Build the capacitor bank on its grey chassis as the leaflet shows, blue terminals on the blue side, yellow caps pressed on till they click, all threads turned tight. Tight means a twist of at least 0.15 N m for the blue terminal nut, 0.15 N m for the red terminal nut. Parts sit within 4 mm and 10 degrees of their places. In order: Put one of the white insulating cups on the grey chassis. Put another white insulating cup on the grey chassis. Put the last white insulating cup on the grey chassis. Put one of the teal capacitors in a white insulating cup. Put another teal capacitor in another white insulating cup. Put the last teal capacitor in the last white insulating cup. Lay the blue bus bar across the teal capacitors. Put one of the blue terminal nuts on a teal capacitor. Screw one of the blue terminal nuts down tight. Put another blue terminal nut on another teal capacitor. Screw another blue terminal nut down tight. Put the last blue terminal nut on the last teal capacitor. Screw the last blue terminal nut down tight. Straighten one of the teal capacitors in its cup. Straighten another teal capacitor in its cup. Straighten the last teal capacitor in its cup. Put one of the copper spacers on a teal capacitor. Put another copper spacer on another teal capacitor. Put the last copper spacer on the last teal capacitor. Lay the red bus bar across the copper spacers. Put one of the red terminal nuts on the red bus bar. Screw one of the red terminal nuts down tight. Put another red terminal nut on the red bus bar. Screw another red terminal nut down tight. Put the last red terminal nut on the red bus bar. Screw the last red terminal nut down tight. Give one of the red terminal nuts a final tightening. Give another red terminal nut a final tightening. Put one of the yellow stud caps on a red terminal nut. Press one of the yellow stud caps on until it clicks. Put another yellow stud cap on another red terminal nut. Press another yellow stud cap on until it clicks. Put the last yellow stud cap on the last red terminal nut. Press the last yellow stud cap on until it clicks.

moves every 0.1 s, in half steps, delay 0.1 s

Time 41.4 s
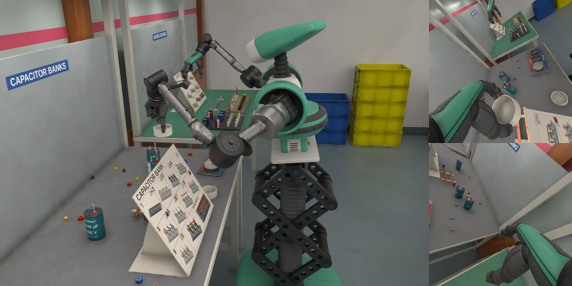C521 R470605777500600500413500450079t515499625i524594625m506593625r490540566l479539560e548601756 L449613588501600500522500402062t515491624i524414625m506415625r490457556l478459551e507614529

hold
hold
hold
hold
Lt503476497
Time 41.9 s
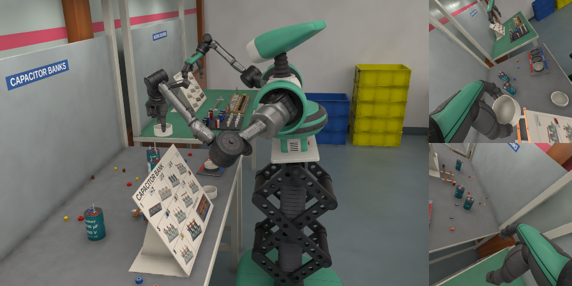C521 R470605777500600500413500450079t515499625i524594625m506593625r490540566l479539560e549601756 L449613589500600500522500402062t515491624i524414625m506415625r490457556l478459551e507614529

L502500509
L509504529
L517512554500502500500
L520526578500504500500
L519536595500506500500
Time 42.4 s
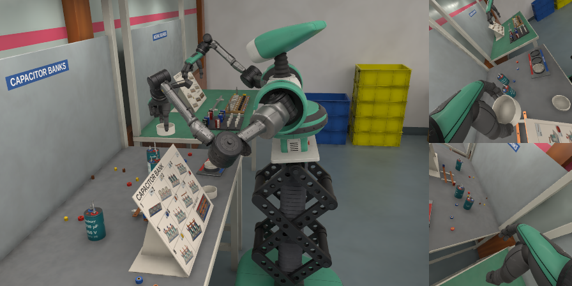C521 R470605777500600500413500450079t515499625i524594625m506593625r490540566l479539560e549601756 L451614596500600500521500402062t517491625i524414625m506415625r490457556l478459551e506615531

L517544599500506500500
L520548599
L524550595502504499500t500476497
L527552593502506499500
L530552593500508500500
